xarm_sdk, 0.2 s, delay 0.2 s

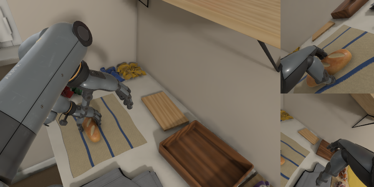R 472 -143 369, 0 0 -100, 99 11 0, 96, tips 17 -13 122, 29 106 123, 6 107 125, -18 107 121. L 433 111 21, 4 0 -100, -99 -11 -4, 65, tips 17 -7 124, 27 -87 125, 6 -88 125, -16 -88 121. Camera 405 -538 740, 31 70 -64, 92 -38 3
right.set_servo_cartesian([472.5, -142.7, 369.4, 179.8, 0.1, 96.3])
right.set_gripper_position(850)
right.move_thumb(16.9, -12.7, 121.9)
right.move_index(29.1, 106.0, 123.5)
right.move_middle(5.6, 107.0, 124.6)
right.move_ring(-18.0, 106.8, 121.1)
left.set_servo_cartesian([432.6, 110.7, 21.0, -177.8, -0.5, -83.5])
left.set_gripper_position(571)
left.move_thumb(16.6, -6.6, 124.0)
left.move_index(27.3, -87.5, 124.9)
left.move_middle(5.6, -87.9, 124.6)
left.move_ring(-16.3, -88.4, 121.0)

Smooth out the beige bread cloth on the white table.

right.set_servo_cartesian([472.5, -142.7, 369.3, 179.8, 0.1, 96.3])
right.move_index(29.1, 105.9, 123.5)
left.set_gripper_position(725)
left.move_thumb(16.6, 2.7, 123.9)
left.move_index(27.9, -95.3, 124.8)
left.move_middle(5.6, -96.3, 124.5)
left.move_ring(-16.5, -94.9, 121.0)
